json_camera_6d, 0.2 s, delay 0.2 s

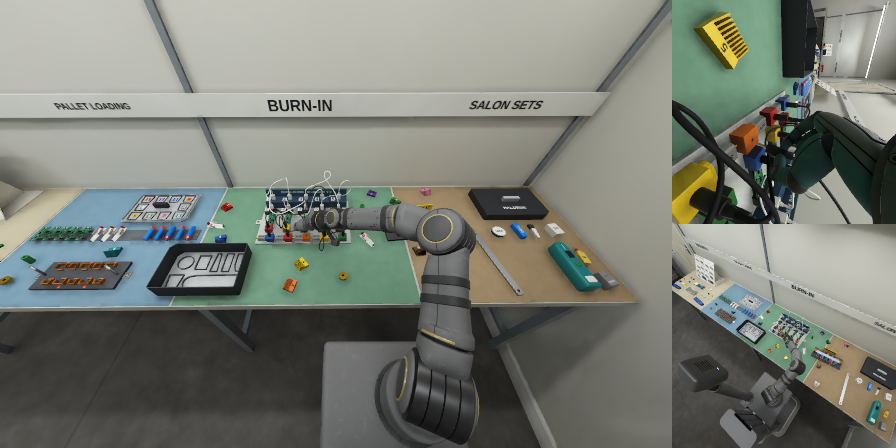R -117 8 843, -11 1 99, -99 8 -11, 1, tips 14 28 91, 15 47 92, 6 38 53. Base. Head 0 48. Camera 698, 0 -67 -74
{"arm": {"position": [-0.117, 0.008, 0.843], "rotation": [0.083, 0.997, 0.003, -0.990, 0.083, -0.114], "gripper": 0.001, "thumb": [0.014, 0.028, 0.091], "index": [0.015, 0.047, 0.092], "middle": [0.006, 0.038, 0.053]}, "base": [0.000, 0.000, 0.000], "head": [0.000, 0.839]}

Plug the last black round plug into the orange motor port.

{"arm": {"position": [-0.117, 0.014, 0.834], "rotation": [0.018, 0.958, 0.285, -0.986, 0.065, -0.155], "gripper": 0.000, "thumb": [0.015, 0.036, 0.088], "index": [0.017, 0.040, 0.088], "middle": [0.006, 0.037, 0.053]}, "base": [0.000, 0.000, 0.000], "head": [-0.001, 0.839]}
